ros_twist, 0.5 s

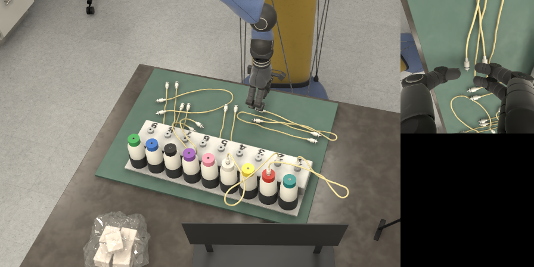R 744 -81 68, 5 -1 -100, 94 -34 5, 26, tips 0 -25 159, 15 23 160, -15 23 160. Base. Camera 2120 -38 1548, -63 -13 -77, -10 99 -8

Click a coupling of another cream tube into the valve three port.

twist: {linear: {x: 0.011, y: 0.020, z: -0.079}, angular: {x: -0.04, y: -0.09, z: 0.06}}
gripper: {position: 0.026}
thumb: {thumb_x: 0.000, thumb_y: 0.000, thumb_z: 0.000}
index: {index_x: 0.000, index_y: 0.000, index_z: 0.000}
middle: {middle_x: 0.000, middle_y: 0.000, middle_z: 0.000}
cmd_vel: {linear: {x: 0.000, y: 0.000}, angular: {z: 0.000}}
